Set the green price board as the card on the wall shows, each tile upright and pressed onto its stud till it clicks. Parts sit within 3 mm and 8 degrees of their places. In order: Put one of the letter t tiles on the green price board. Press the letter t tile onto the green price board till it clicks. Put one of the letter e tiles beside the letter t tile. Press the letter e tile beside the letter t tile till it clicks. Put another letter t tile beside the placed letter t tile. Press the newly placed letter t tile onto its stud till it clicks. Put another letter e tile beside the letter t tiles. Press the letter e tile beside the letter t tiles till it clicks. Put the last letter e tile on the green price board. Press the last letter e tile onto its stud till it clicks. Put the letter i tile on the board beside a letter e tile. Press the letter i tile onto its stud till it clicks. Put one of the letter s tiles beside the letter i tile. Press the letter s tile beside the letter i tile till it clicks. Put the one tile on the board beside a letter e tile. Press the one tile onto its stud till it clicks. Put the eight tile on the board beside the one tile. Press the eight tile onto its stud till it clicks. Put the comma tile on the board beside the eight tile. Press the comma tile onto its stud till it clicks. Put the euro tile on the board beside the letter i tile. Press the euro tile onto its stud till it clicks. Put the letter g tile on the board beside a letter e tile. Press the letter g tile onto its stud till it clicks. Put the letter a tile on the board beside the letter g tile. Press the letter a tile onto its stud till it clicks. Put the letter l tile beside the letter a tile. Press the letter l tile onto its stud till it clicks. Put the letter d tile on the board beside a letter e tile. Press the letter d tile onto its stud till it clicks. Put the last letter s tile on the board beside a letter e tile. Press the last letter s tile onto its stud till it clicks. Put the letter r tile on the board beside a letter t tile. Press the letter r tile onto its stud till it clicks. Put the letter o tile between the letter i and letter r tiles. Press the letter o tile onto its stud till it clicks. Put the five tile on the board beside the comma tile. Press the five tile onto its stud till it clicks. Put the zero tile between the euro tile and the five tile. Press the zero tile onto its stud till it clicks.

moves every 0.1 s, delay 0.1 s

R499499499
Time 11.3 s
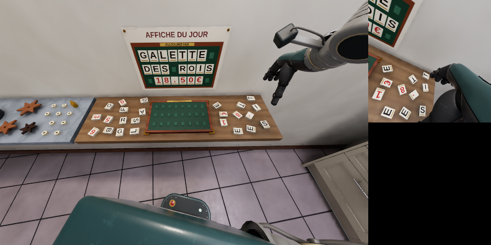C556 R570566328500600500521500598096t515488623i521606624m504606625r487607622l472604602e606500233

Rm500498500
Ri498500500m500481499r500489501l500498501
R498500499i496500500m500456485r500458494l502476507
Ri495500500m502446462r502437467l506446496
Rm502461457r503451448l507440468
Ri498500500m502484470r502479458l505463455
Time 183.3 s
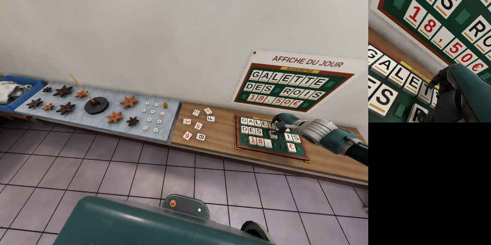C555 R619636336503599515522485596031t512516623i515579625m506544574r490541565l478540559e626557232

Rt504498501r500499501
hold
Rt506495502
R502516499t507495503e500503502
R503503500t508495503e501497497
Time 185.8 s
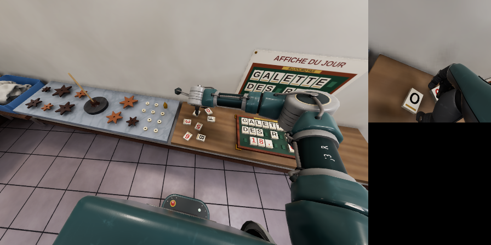C556 R522638367500600500549500587032t515514625i515579625m506544574r490540566l478540559e577566301

hold
hold
hold
hold
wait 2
R500500499
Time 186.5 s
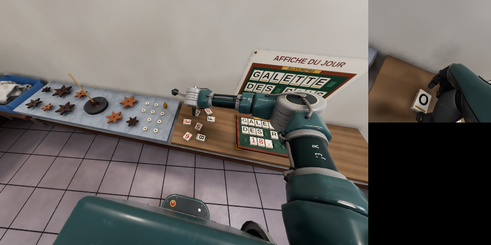C556 R521639367500600500549500587032t515514625i515579625m506544574r490540566l478540559e576566301

hold
hold
hold
R499504499500501499500
R498509498
R498510498
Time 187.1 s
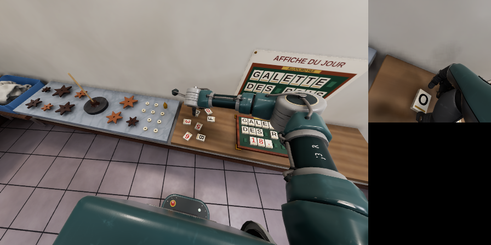C556 R521640367500600500549500587032t515514625i515579625m506544574r490540566l478540559e575567302

R498508499t500502500i500497500
R499505499t500505500i500495500
Ri500495500
R499500499t500505500i500495500
Rt501519496i502481496m500500499r500500499
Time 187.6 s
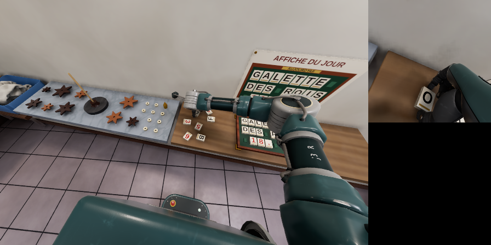C556 R521643367500600500549500587027t516518625i515575625m506544574r490540566l478540559e575569302

Rt503537487i505464487m501500497r500500497l501500498
R498499499t502530491i504471491
R499491499t501520495i503478495m500500497r500500497l501501497
R501482498t500515497i502483497m500500497r500500497
R510478495500499500500t500510498i500488498m500500497l500500498
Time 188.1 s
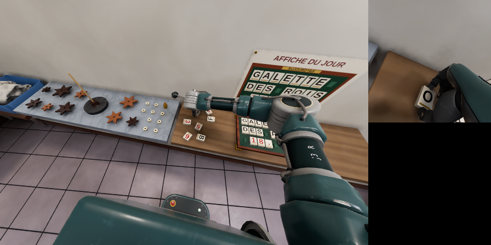C556 R521641367500600500549500587022t515522624i516573625m506544570r490540562l479540556e576567301

R521479491500498500500t501507498i501491498m500500497r500500497l500500498e525484490
R536482485500497500500t501505499i501494499m500500497l500500498e538484481
R548488480500496500500t501504499i501496499m500500497r500501498l500501498e545488473
R554494478500496500500t500503500m500501499e549491465
R554498478500496500500t500505499i500494499r500502499e545492462
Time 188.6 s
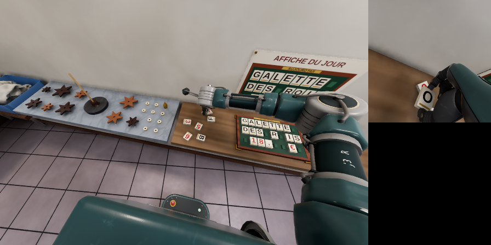C556 R539632360500600500545500589024t516520624i516573625m506544565r490541559l478541553e596560289

R553499478500496500500t500510498i500490498e541494459
R552500477499496500500t501516497i501486497m500500499r500501499e538495456
R553500477499496500500i502485497l500500499e534495454
R553499478500496500500t501516497m500500498r499501498e531494451
R554499478500496500500t501514497i502486497l500501499e526495451
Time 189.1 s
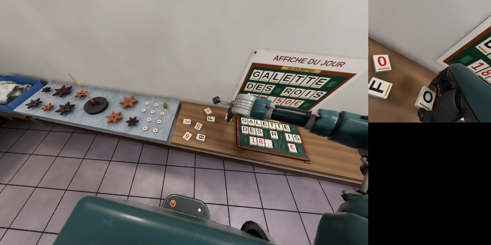C556 R565632349500600500538500592023t516521624i515573625m506544565r490542558l478541552e612557270

R554500478500496500500t500512498i501487498e522497450
R553500478500496500500t500511498i501489498e518497451
R553499478500495500500t500510498e514495453
R554499478500495499500t500508499i501492499
R554500478500496499500t500506499i501493499
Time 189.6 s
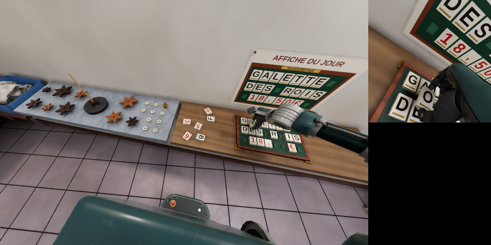C556 R598632336500600500530500596023t515521624i515573625m506545563r489543556l478542551e624555239

R553503478500496500500t500505499i501495499m500500501r500500501l501499501
R550505479500496500500t501504499m500500502r500499502
R540506483500497500500m500500503r500499502l501499502
R527506488500498499500t501509499i501492499
R513503494t501515498i502487498m500499500
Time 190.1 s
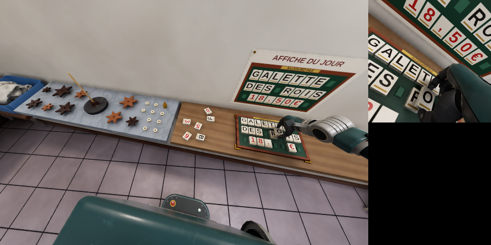C556 R624634326500600501523500597024t516520624i515573625m506545566r490542558l478541553e625555224

R503500498t501518496i502483496m500500498r500501499l500500499
R499499499500500500500t501516497i502484496r500501498l500501498
Rt501512498i501487497m500501498
Rt500510498i500490498r500500498
Rt500508499i500492499
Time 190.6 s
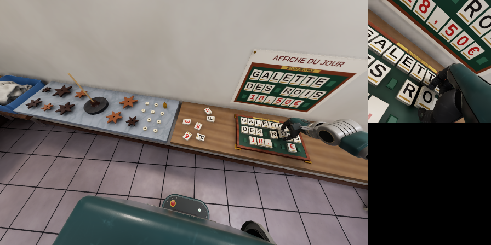C556 R626635325500600500523500597023t516521624i515572625m506545564r490543557l478542552e625555224

Rt500507499i500493499r500501500
R497499499t500505499i501494499m500499501r500500501l501499501
Rt500504499i501495499m500499503r500499502l501499502
Rt500503500i501496500m500499504r500499503l501499503
Rt500506499i501495499r500499503
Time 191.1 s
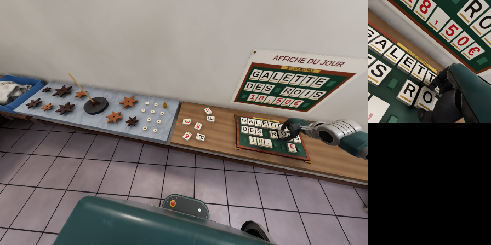C556 R626635325500600500523500597024t515519624i515573625m506544565r490542558l479541553e625555224

Rt501511499i501491499m500500501r500500501l500500501
Rm500501498r500500498l500500499
R499502500t501509499i501492499l500501498
R499508500t500506499i501493499
R499511500t500504499i501494499
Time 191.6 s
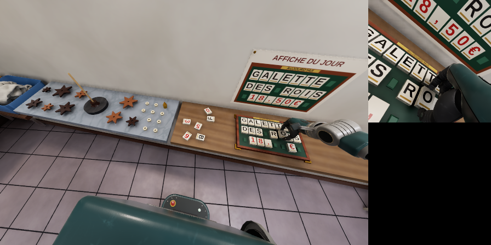C556 R626636325500600500523500597024t516521625i515573626m506545565r490542558l478541553e625556225

R499510500t500503499i500495499m500499501r500500501l501499501
R499505500t500502500i500498500m500500501l500500501
R499502499t500501500i500501500m500501500r500500499l500501500
Rt500501500m500501499r500500499l500501499
Rt500499500i500502500
Rt500498500i500503500
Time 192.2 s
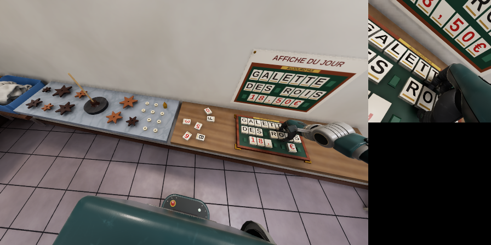C556 R626639325500600500523500597027t515518625i515574626m506545565r490542558l478542552e625556226

Rt500497500i500504500
hold
Ri500505500
R498495500t500497500i500508500m500499502r500500502l500499501
R498487500t500498500m500499505r500498503
R499484504502500500500i500507500m500500506r500497504l501498503
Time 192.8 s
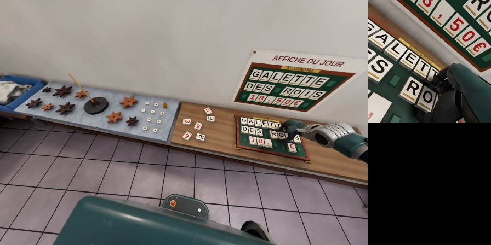C556 R626639325500600500523500597030t515515625i516576625m506545565r490542558l478541553e625556226

R501488511506500499500i499504500m500500506r500498504l500499503
R502493515509500498500i500499500m500499504r500500502
R503497516509500497500i500497500r500500502l500500502
R501502511507500498500i500497500m500500501r500500502
R499509504r500500502l501500502e500501506
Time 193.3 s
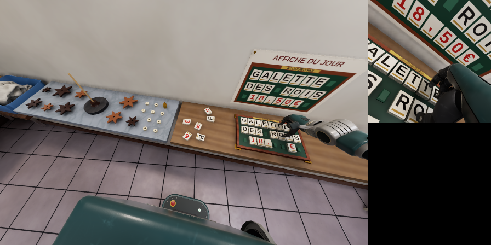C556 R628634332503599512523487597033t515514625i515581625m506543574r490539564l478540557e625557227

R498513499e500500507
R498518497r500501501l500500502
R500521498500500500500r500501501
R501521498
R502520498t504499501
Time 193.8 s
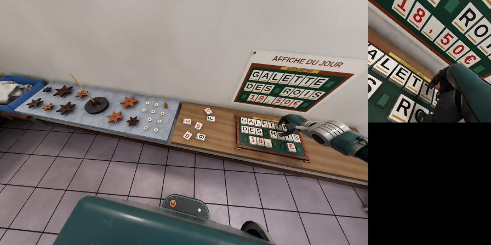C555 R628636334503599514522485596031t512516623i515580625m506544574r490540566l478540559e626557230

Rt505498502l501499500
Rt506497502
R503511499t507497502
R504495499t508497502
R499487501502497499500t508496502
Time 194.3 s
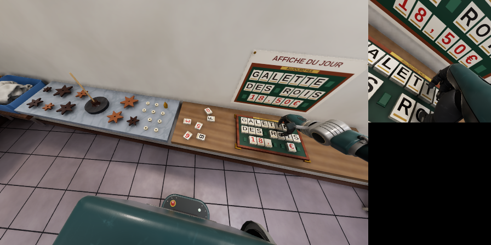C556 R628636333502599512522488597031t513516624i515580625m506544574r490540566l479539559e626556229

R487487501502490499500t503498501
R475492500501483500500t498500500
R467496501500476500500t496501499
R463498502499472500500
R461499504499470500500
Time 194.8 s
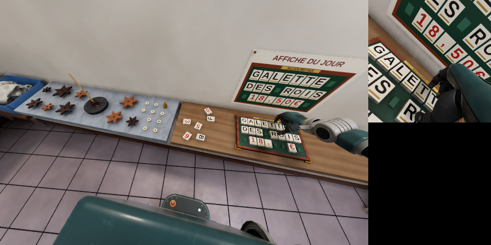C556 R617632334499599513493487599033t516514625i515580625m506544574r490540566l479539559e625555229

R458499504499469500500
R455499503499467500500
R454498503499465500500e496506528
R454498503499464499500e494506533
R454499504499464499500e492506536
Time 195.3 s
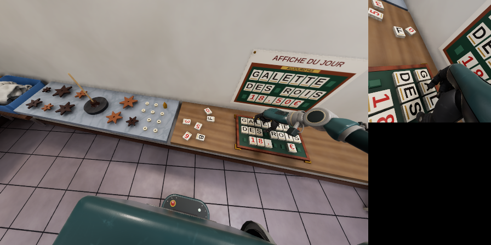C556 R594632336494599508437490577033t515514624i515580625m506544574r490540566l479539559e623558242

R453500503499465499500e490506537
R454499503499465499500e487505539
R454498503499465498500
R454499504499465498500
R454500504500465498500
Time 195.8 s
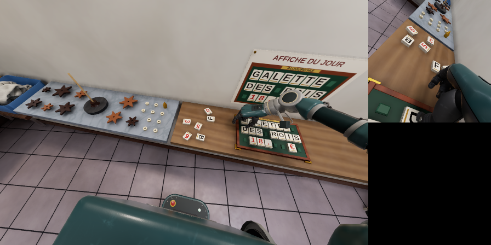C556 R569631338494600501403494522033t515514624i515580625m506544574r490540566l479539559e616560264

R454500503500465499500e471505546
R454500503500466499500e467502545
R454499503501466498500
R454500502501465498500
R454502502501465498500
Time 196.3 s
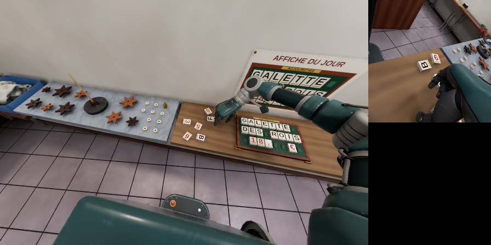C556 R545632340497600499410497457033t515514624i515580625m506544574r490540566l479539559e598562287

R454505501501466498500e451504537
R455509500501467499500e449504532
R464513502501473499500
R475516504501481499500
R488512503501490500500
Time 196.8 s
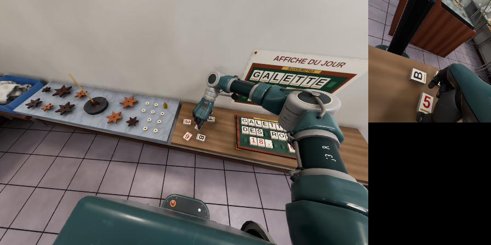C556 R524637342500600499448499415033t515514624i515580625m506544574r490540566l479539559e574566302

R496504500
hold
hold
hold
hold
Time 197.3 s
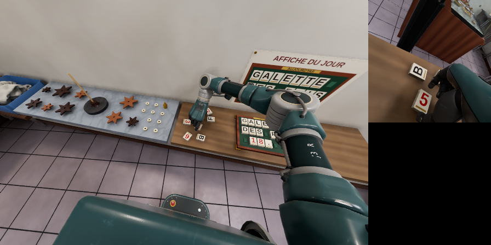C556 R522639343500600500453500412033t515514624i515580625m506544574r490540566l479539559e573567303

R499500500
hold
hold
R499500499
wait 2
R498505499
R498510499500499499500
R498510499
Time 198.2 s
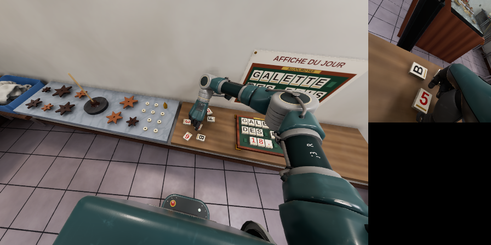C556 R522641343500600500453500412033t515514624i515580625m506544574r490540566l479539559e571568303

R498508499500500500500t500503500i500497500
Rt500505500i500495500
Ri500495500
Rt500504500i500495500
Rt500509499i501490499
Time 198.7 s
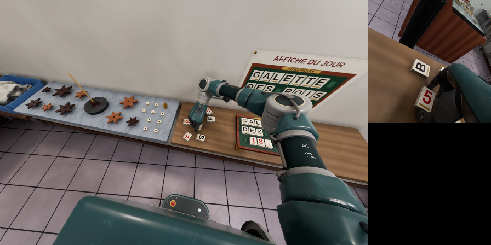C556 R521643343500600500453500412027t515518624i515576625m506544574r490540566l479539559e571569303

Rt502529492i504471491m500500497r500500498l500501498
R499499499t503535488i505465487r500500497l501500497
R499492499t502526492i503474492m500500497r500500497l501500497
R500483499500501500500t502520495i502480495m500500497r500500497l501500497e504489501
R507478497500507500500t502516496i502484496m500500497r500500497
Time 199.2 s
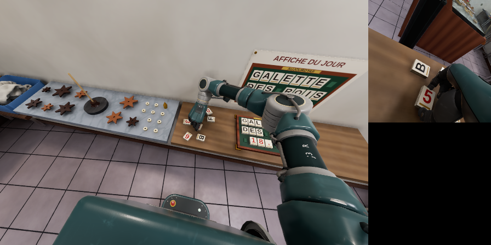C556 R521641343500600500453500412022t515522624i515572625m506544571r490540563l479539556e572567303

R515479494500514500500t501511498i501488498m500500497r500500497l500500498
R526483490500523500500t501508499i500492499m500500497r500500497l500500498
R534488488500530500500t501506499i500494499m500500497l500500498e551491470
R538493486500534500500t501504499i501495499m500500497r499501498l500501499e552492464
R538497486500535500500t500503500i500496500m500501499e549495459
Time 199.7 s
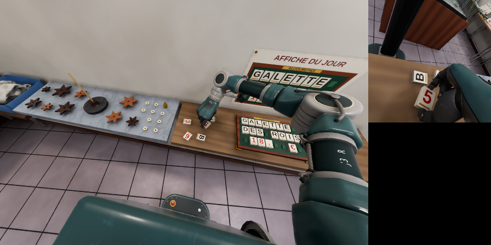C556 R534632339500600500423500436023t516520624i515573625m506544565r491540559l479539553e595561290

R537499487500535500500t500506499i500495499r499502500l500501500e544494457
R537500487500535500500t501511498i501490498m500500501r500502500
R538499487500535500500t501513498i502488498m500500499r500502499l500501499
R538499486500535500500t501511498i502489498
R538499486500535500500t500512498i501488498r500501498e526492451
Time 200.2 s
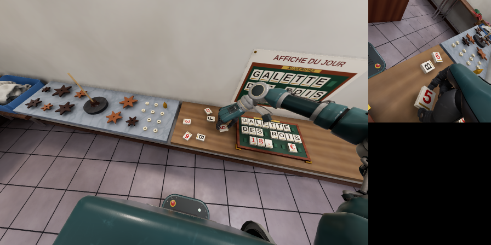C556 R555631332500600500400500498023t516521624i515573625m506545564r490542558l478541552e616558264

R537500487500534499500m500500499
R537500487500534499500t501511498i501489498l500500499
R538500487500535500500t501509499i501491499
R538499487500535500500t501507499i501492499
R538499487500535499500t500506499i500493499
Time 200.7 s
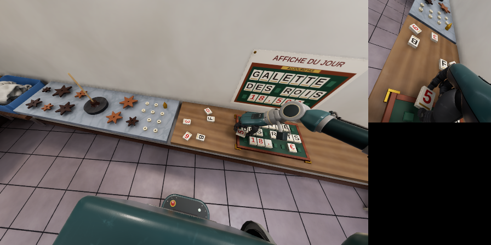C556 R577632325500600500420500560023t515521624i515573626m507545563r490543556l478541551e624555238

R537499487500535499500t500505499i500495499m500500501r500499501l501500501
R537499487500535500500t500504499i500496499m500500503r500499502l501499502
R538500487500535500500t500503500i501497500m500499504r500499503l501499503
R538501487500535499500t500505500i501496500r500499503l500499503
R537503487500535499500t500509499i501491499
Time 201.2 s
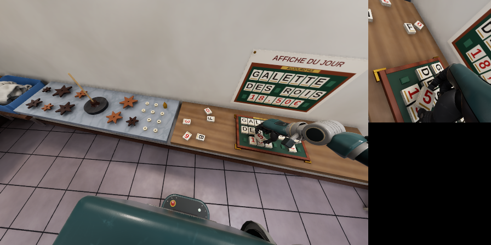C556 R598632318500600500473500596024t515520624i515574626m507544567r490542559l479540553e625555219

R535504488500533499500m500501498r500501499l500501499
R528506491500527500500t500506499i500494499
R520506494500519500500t501504499i501496499m500500499r500500499
R510504496500510499500m500499501r500499501l501500501
R502501498t500503499i500497499m500499503r500499502l501499502
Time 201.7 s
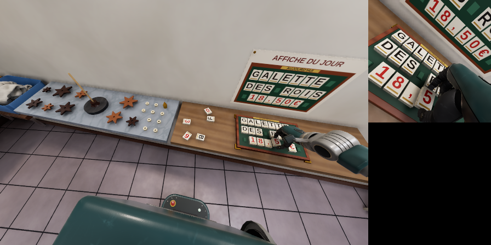C556 R614635313500600500521500598024t515520624i515573625m507544566r490542559l478541553e624556213

Rt500505499i500496499
Rt500509499i501491499m500500501
R498499499500500500500t501514498i502486498m500501498r500501499l500500499
Rt501518496i502482496m500500497r500501497l500501498
Rt501515497i502485497m500500497
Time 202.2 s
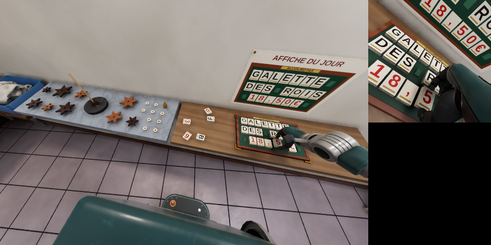C556 R614635313500600500522500597023t515521624i515573625m507544567r490542560l479540554e624556213

R498499499t500511498i501489498m500500497r499501497l500501498
Rt500508499i501492499m500501498l500501498
Rt500506499i501494499
Rt500504499i500495499m500500501r500500501l500500501
Rt500503499i500496499m500500503r500499502l501499502
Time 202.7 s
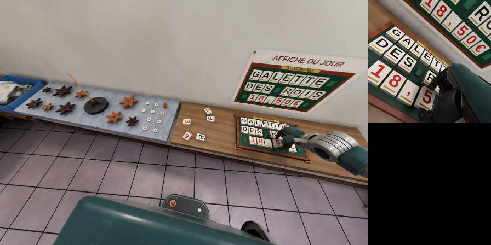C556 R614635313500600500522500597024t515520624i515573626m507545564r490543557l478542552e624556213

R499502499t500503500i500498500m500499504r500499503l501498503
R500507499t500506499i501496499m500499504r500499503
R500510499500499500500t500510499i501491499m500500501r500500501l500500501
R499510499m500501498r500501498l500501499
R499506500t500504499i500495499m500500499r500500499l500500499
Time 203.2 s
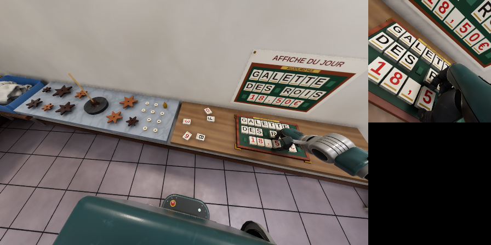C556 R614639313500600500521500598023t515521624i515573626m506544567r490542559l478541554e624556215

R499502500t500499500i500501500m500499501l500499500
Rt500498500r500499501
Rt500498500i500502500r500500501
Rt500498500i500503500
hold
hold
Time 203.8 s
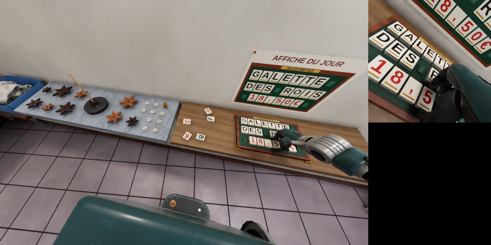C556 R614639313500600500522500598027t515517624i515575625m507543568r490541560l478540554e624556215

hold
R499495499t500497500i500506500
R499487499
R499485504502500500500i500506500
R500489511506500499500i500502500m500500501r500500501l501500502
R502494515509500498500i500499500m500500504r500499503
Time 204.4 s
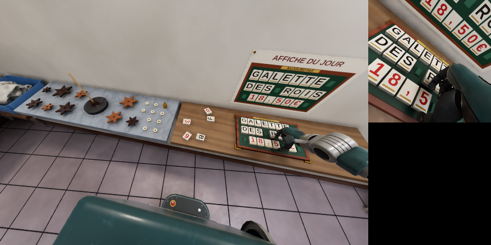C556 R615635314500600503522497598033t515514624i515582625m507543568r490541560l478540554e624556214

R503497516509500497500i500498500m500500505r500498503
R501502512507500498500r500499503l500500502
R499509505504500499500m500500502
R498514499m500500502r500500502l500500502
R498518497r500500502l500500502
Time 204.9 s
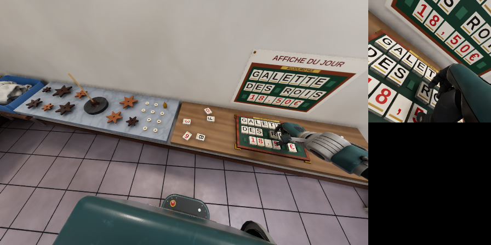C556 R616635321504599515521485597033t514514624i515580625m506543573r490540564l478539557e625556217

R499520497t502500501
R501520498l501500501
Rt505497502
Rt507496502
Rt508495503
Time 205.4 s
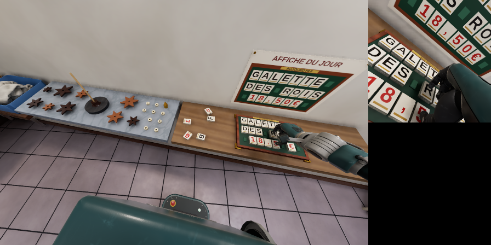C555 R616636322503599513521486597029t511517623i515580625m506543574r490540566l479539559e626557220

R504510499t509495503
R504495500t509495503
R498487504502500499500t509494502
R484487510502497498500t504496500
R469491517500493497500t497501499
